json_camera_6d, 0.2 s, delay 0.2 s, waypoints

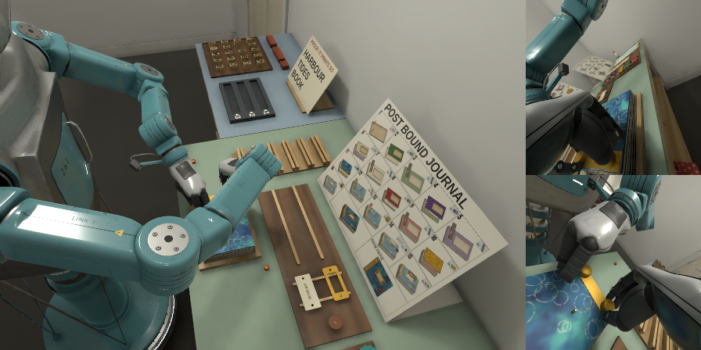R -78 43 931, -2 65 76, -55 -64 54, 14, tips 11 32 123, 21 63 125, 4 59 125. L -158 92 895, 17 78 60, -68 -35 65, 0, tips 21 -44 80, 19 -39 120, 6 -44 75. Base. Camera 781, 1 -67 -74
{"right": {"position": [-0.078, 0.043, 0.931], "rotation": [-0.837, 0.405, -0.369, -0.548, -0.642, 0.536], "gripper": 0.014, "thumb": [0.011, 0.032, 0.123], "index": [0.021, 0.063, 0.125], "middle": [0.004, 0.059, 0.125]}, "left": {"position": [-0.158, 0.092, 0.895], "rotation": [-0.717, 0.514, -0.471, -0.678, -0.353, 0.645], "gripper": 0.000, "thumb": [0.021, -0.044, 0.080], "index": [0.019, -0.039, 0.120], "middle": [0.006, -0.044, 0.075]}, "base": [0.000, 0.000, 0.000]}

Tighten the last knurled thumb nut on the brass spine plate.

{"right": {"position": [-0.079, 0.042, 0.931], "rotation": [-0.854, 0.385, -0.351, -0.520, -0.655, 0.547], "gripper": 0.001, "thumb": [0.027, 0.056, 0.114], "index": [0.020, 0.045, 0.118], "middle": [0.004, 0.052, 0.121]}, "left": {"position": [-0.158, 0.094, 0.899], "rotation": [-0.715, 0.518, -0.470, -0.680, -0.358, 0.640], "gripper": 0.000, "thumb": [0.021, -0.044, 0.080], "index": [0.018, -0.041, 0.121], "middle": [0.006, -0.044, 0.075]}, "base": [0.000, 0.000, 0.001]}
